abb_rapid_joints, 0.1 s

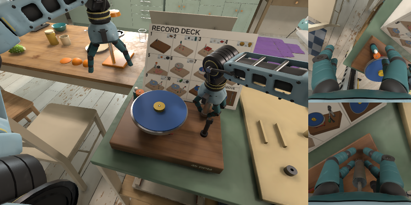R joints 107 -2 -115 64 -74 73 -11, 555 29 66, 19 -6 -98, -28 -96 0, 15, tips 19 -15 131, 19 16 131, -19 18 132, -19 -18 132. L joints 128 65 -111 90 -75 104 -21, 469 381 211, 0 0 -100, 71 -71 0, 112, tips 19 66 131, 19 -66 131, -19 -66 131, -19 66 131. Torso joints 649. Base. Camera 126 38 490, 62 31 -72, 45 -89 0
T_ROB_R: MoveAbsJ [107.3,-1.9,-115.3,64.4,-74.3,72.8,-11.4], vmax, fine, tool0;
T_ROB_R: g_MoveTo 14.6;
T_ROB_R: Set_thumb [18.7,-15.2,131.2];
T_ROB_R: Set_index [18.6,15.6,131.1];
T_ROB_R: Set_middle [-18.6,18.1,132.2];
T_ROB_R: Set_ring [-18.6,-18.1,132.1];
T_ROB_L: MoveAbsJ [127.9,64.9,-111.2,90.1,-74.7,103.6,-21.1], vmax, fine, tool0;
T_ROB_L: g_MoveTo 111.7;
T_ROB_L: Set_thumb [18.6,65.9,130.8];
T_ROB_L: Set_index [18.6,-66.2,131.0];
T_ROB_L: Set_middle [-18.6,-65.7,131.1];
T_ROB_L: Set_ring [-18.6,65.9,131.0];
Set_torso [648.7];
Set_base [0.0,0.0,0.0];

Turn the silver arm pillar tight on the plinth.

T_ROB_R: MoveAbsJ [107.1,-6.8,-117.7,57.4,-70.7,79.2,16.5], vmax, fine, tool0;
T_ROB_R: g_MoveTo 14.4;
T_ROB_R: Set_index [18.6,15.8,131.2];
T_ROB_R: Set_middle [-18.6,9.1,129.2];
T_ROB_R: Set_ring [-18.6,-9.2,129.0];
T_ROB_L: MoveAbsJ [127.9,64.9,-111.1,90.0,-74.6,103.6,-21.1], vmax, fine, tool0;
T_ROB_L: Set_index [18.6,-66.5,131.0];
T_ROB_L: Set_middle [-18.6,-65.3,131.1];
Set_base [0.0,-0.1,0.0];
